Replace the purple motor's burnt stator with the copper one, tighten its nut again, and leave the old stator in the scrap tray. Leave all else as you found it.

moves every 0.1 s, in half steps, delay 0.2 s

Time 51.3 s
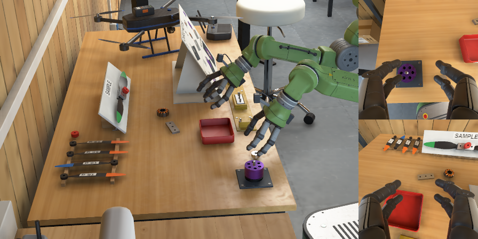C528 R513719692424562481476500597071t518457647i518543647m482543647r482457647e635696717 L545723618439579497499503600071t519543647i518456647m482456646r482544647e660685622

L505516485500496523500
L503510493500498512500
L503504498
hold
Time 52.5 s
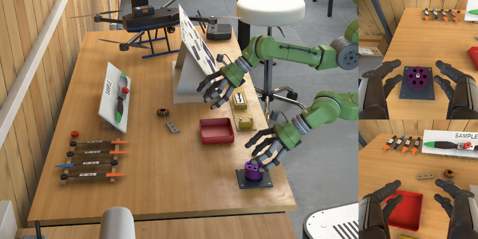C528 R513719692424562481476500597071t518457647i518543647m482543647r482457647e635695717 L545731610420560495494500600071t519543647i518456647m482456646r482544647e672690623

L498516501
L500506500
hold
hold
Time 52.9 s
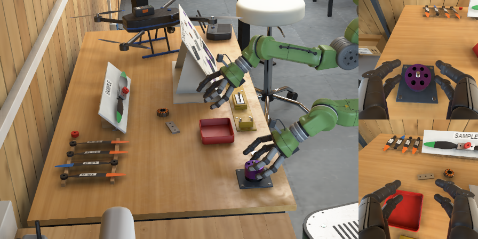C528 R513719692424562481476500597071t518457647i518543647m482543647r482457647e635694717 L544736610420559495494500600071t519543647i518456647m482456646r482544647e670691623

Lm500509500r500490500
Lm500510501r500489501
Lm500510501r500490501
Lm500509501r500490501
Lm500510501r500490501
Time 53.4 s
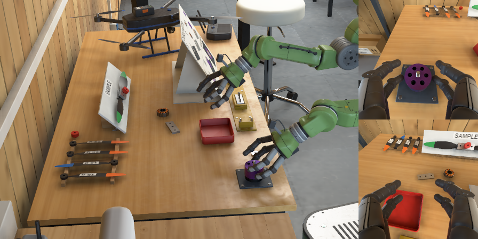C528 R513719692424562481476500597071t518457647i518543647m482543647r482457647e635695717 L544736610420559495494500600071t519543647i518456647m482462647r482537647e670691623

Lr500489500
Lm500512500r500488499
hold
hold
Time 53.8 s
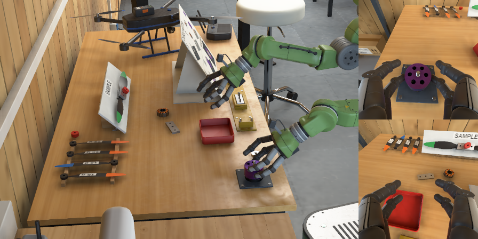C528 R513719692424562481476500597071t518457647i518543647m482543647r482457647e635694717 L544736610420559495494500600071t519544647i518456647m482466649r482534649e670691623

L500490500
L500478500
L500464500
L500456500
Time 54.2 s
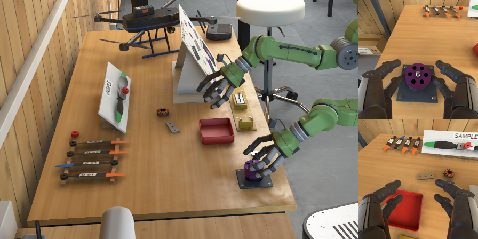C528 R513719692424562481476500597071t518457647i518543647m482543647r482457647e635695717 L544735610420559495494500600071t519544647i518456647m482466650r482534649e670691623

L500452500
L500452500
L503460501
L503472501
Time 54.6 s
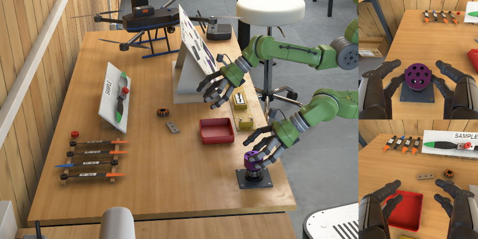C528 R513719692424562481476500597071t518457647i518543647m482543647r482457647e635695717 L544726610420559495494500600071t519544647i518456647m482466650r482534649e671689623

L500482500
hold
L503498501
hold
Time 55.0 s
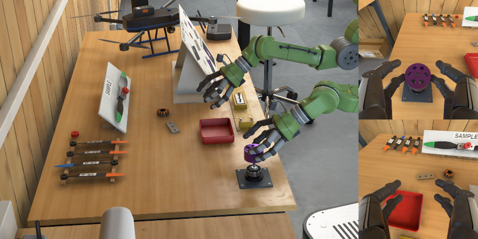C528 R513719692424562481476500597071t518457647i518543647m482543647r482457647e635695717 L544722610420559495494500600071t519544647i518456647m482466650r482534649e671688623

R502498499t500503500i500497500m500497500r500503500 L502498499
R507498489500498500500t500505500i500495500m500495500r500505500 L499494491500498500500
R513500475500494500500 L498488482500496500500
R521500454501488497500t500504499i500494499m500494499r500506499 L493480466500492500500
R527500434501484497500t500514498i500481497m500481497r500519497 L488474451500490500500
R535500417501480497500t500500501i500499500m500499500r500501500 L483466435502486499500
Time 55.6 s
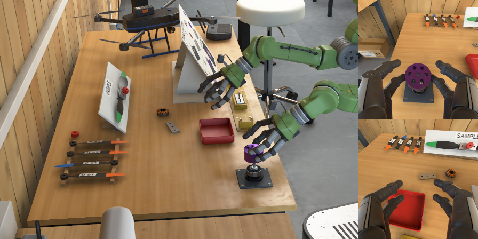C528 R514719689424562480474500597063t518461647i518540647m482540647r482460647e636694717 L543721608420559494492500600071t519544647i518456647m482466650r482534649e670688623

R541502404501478497500t500496501i500504501m500504501r500495501 L483460423502482499500
R544500397499476498500i500509501m500509501r500491501 L480456418500482500500
R544500397499474498500 L481460420498482501500
R543502398497474499500 L483462428498484501500
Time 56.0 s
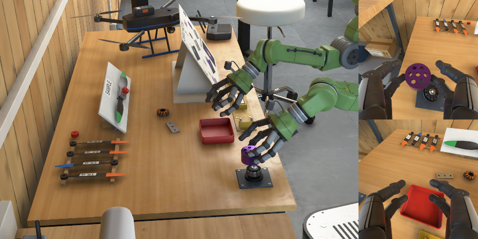C528 R521720672429564471462500592053t518464647i518534646m482534646r482466646e636694718 L540714595421560487483499598071t519544647i518456647m482466650r482534649e663687622

R544502397498474501500 L487468442500486500500
R545502399498474501500 L492476460500490500500
R544500397497474502500 L495484477498494501500
R543500398495474503500 L500494488
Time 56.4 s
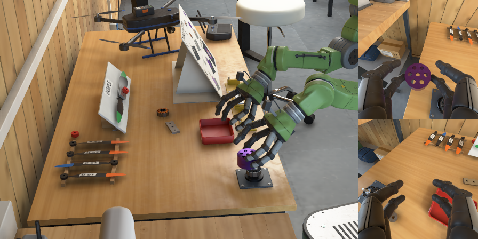C528 R530721650435564458446500584060t518462647i518538647m482538647r482462647e635694717 L536707580423560478472499596071t519544647i518456647m482466650r482534649e655685620

R544502400495474503500
R540508409495476503500
R536514418495478503500
R529520440496482505500
